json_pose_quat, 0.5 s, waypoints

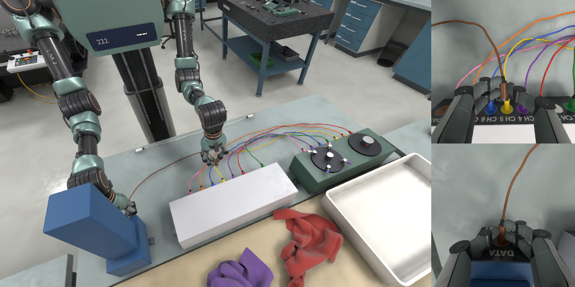R 599 -186 910, 0 0 -100, -9 100 0, 7, tips 0 -15 145, 12 9 146, -12 9 146. L 529 175 956, 0 0 -100, 9 100 0, 6, tips 0 13 145, 12 -10 146, -12 -10 146. Base. Camera 943 28 1571, -61 23 -76, 38 92 -3
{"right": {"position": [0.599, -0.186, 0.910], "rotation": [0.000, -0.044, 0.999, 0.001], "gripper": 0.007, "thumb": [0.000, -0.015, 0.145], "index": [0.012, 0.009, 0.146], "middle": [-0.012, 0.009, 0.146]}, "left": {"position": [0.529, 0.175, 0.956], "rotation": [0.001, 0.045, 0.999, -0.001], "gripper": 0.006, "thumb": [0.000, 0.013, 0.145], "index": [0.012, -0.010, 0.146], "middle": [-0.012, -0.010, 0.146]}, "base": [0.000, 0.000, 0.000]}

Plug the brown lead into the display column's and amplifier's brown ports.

{"right": {"position": [0.598, -0.186, 0.910], "rotation": [0.000, -0.043, 0.999, 0.001], "gripper": 0.020, "thumb": [0.000, -0.022, 0.145], "index": [0.012, 0.018, 0.146], "middle": [-0.012, 0.018, 0.147]}, "left": {"position": [0.528, 0.175, 0.956], "gripper": 0.000, "thumb": [0.000, -0.007, 0.136], "index": [0.012, 0.005, 0.139], "middle": [-0.012, 0.005, 0.139]}}
